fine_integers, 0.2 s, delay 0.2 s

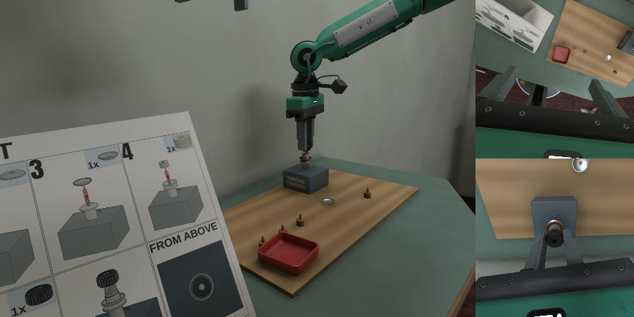R 593 -408 923, 0 0 -100, 3 100 0, 26. L 558 -57 1216, 0 0 -100, 0 -100 0, 110. Base. Camera 256 303 1126, 59 -75 -28, -80 -60 -7
59310,-40809,92345,545,31366,51,2574,55802,-5675,121582,-31399,-26,42,11000,0,0,0

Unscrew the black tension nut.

59331,-40886,92313,-14449,27827,-89,0,55785,-5675,121616,-31409,-24,25,11000,-1,0,0
